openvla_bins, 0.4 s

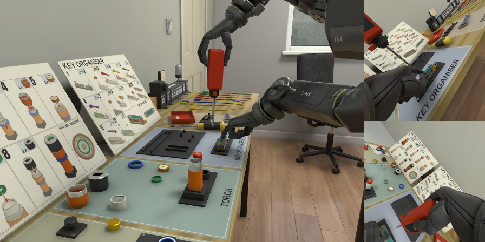R 91 -159 780, 0 96 28, -100 1 -6, 35, tips 13 14 105, 14 62 105, 3 62 105, -11 62 102, -23 72 93. L 157 67 809, -13 92 37, 80 32 -51, 0, tips 27 -65 79, 24 -94 101, 5 -34 54, -8 -31 49, -19 -32 46. Base. Camera 307, -1 -96 -27

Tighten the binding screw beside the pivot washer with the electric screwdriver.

136 143 116 128 128 127 64 127 128 127 128 127 127 128 128 128 128 128 128 128 128 128 129 131 128 128 128 128 0 128 128 128 128 127 128 128 128 128 128 128 128 128 128 128 128 128 128
